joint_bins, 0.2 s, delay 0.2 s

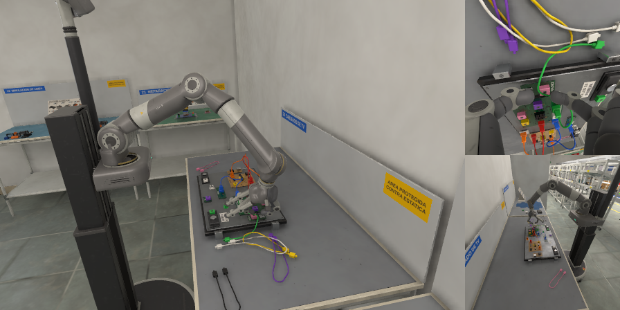R joints 12 58 -25 84 17 77 115, 578 -208 80, -12 34 -93, -97 15 18, 26, tips 0 -26 157, 30 125 156, 0 23 160, -30 125 157. Torso joints 882. Base. Camera 302 -1188 739, 18 92 -36, 98 -21 -6

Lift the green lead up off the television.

127 131 126 135 148 117 145 43 128 128 128 128 128 128 128 128 128 128 128 128 128 128 128 128
